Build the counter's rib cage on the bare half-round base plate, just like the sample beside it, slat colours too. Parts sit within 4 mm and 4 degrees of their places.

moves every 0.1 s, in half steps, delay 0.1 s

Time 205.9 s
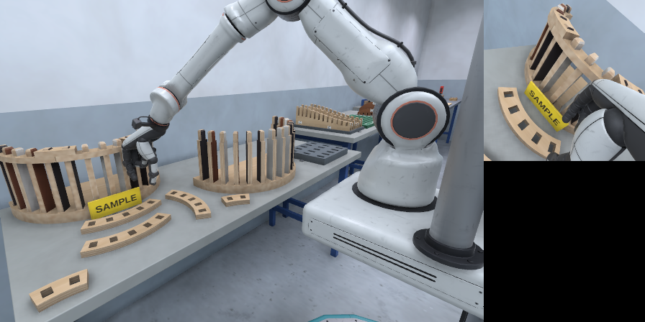C518 R415573443500600500411501546040t521524677i522609678m508561605r486557594l469556584e530450403

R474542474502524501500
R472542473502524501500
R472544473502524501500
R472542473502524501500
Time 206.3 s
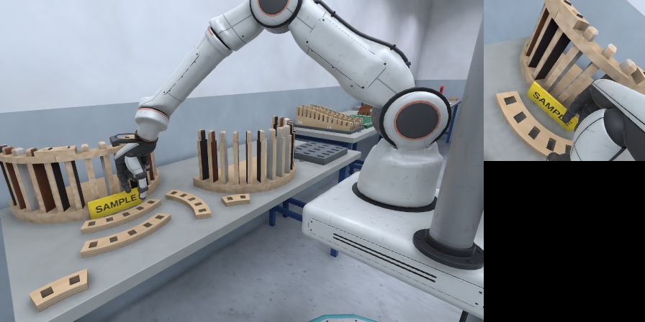C518 R409583437500600500421500561040t521524677i522609678m508561605r486557594l469556584e522457399

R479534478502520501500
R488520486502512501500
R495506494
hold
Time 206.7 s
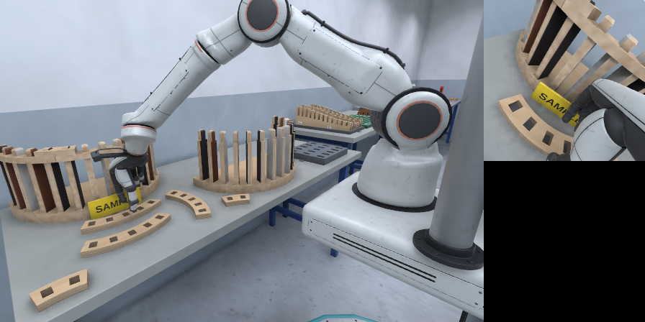C518 R405590433500600500429500571040t521524677i522609678m508561605r486557594l469556584e515464396

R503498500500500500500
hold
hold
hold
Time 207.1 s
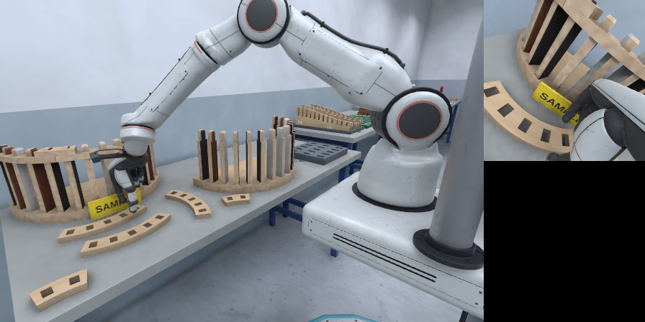C518 R404590433500600500429500571040t521524677i522609678m508561605r486557594l469556584e515465396

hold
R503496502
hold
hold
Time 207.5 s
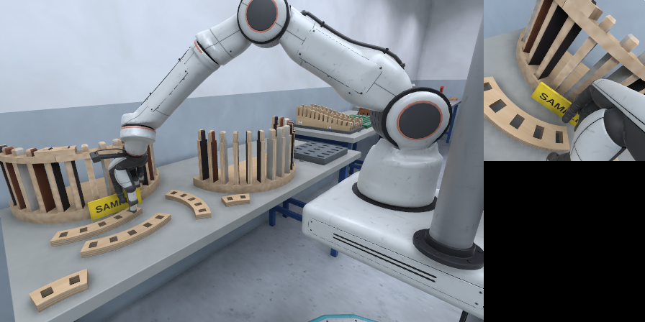C518 R405590433500600500429500571040t521524677i522609678m508561605r486557594l469556584e515465396

R503494500
R503482500
R504468498
R507460493
